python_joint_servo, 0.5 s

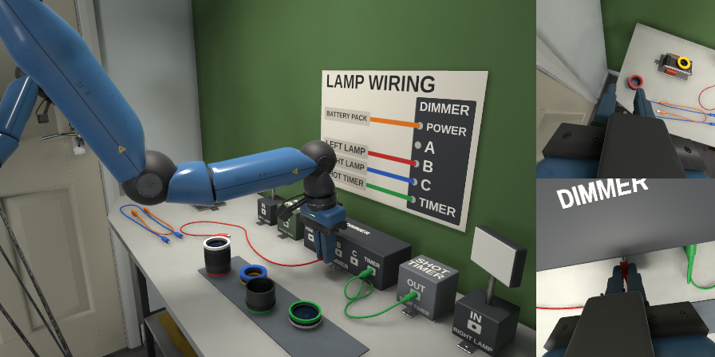R joints 38 21 77 3 -90 -17, 493 -523 44, 13 -5 -99, -34 -94 0, 11. L joints 29 0 137 28 -98 -26, 483 317 276, 70 -14 -70, -20 -98 0, 30. Torso joints 721. Base. Camera -183 -865 448, 77 57 -29, 59 -81 -2
right.servo_j([0.659, 0.366, 1.340, 0.046, -1.570, -0.304])
right.gripper.move(0.011)
left.servo_j([0.498, 0.003, 2.397, 0.486, -1.716, -0.454])
left.gripper.move(0.030)
torso.move(0.721)
base.move(0.000, 0.000, 0.000)

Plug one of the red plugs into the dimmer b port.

right.servo_j([0.654, 0.377, 1.319, 0.044, -1.557, -0.298])
right.gripper.move(0.000)
left.servo_j([0.497, 0.003, 2.396, 0.485, -1.715, -0.453])
